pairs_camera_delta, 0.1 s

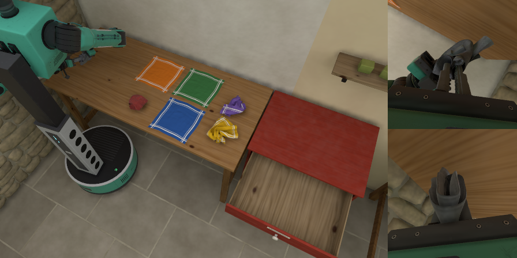R -807 -528 2097, -51 46 73, 64 77 -4, 18. L -823 -508 2038, 58 -46 68, -81 -22 54, 10. Base. Camera 2385, -4 -52 -85

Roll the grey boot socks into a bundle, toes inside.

R: position x=+0 y=+0 z=+0 rotation rx=+0.1 ry=+0.0 rz=+0.0 grip=-4 | L: position x=-3 y=+2 z=-3 rotation rx=-4.3 ry=+3.7 rz=-5.0 grip=-1 | base forward=+0 left=+0 turn_left=+0.0
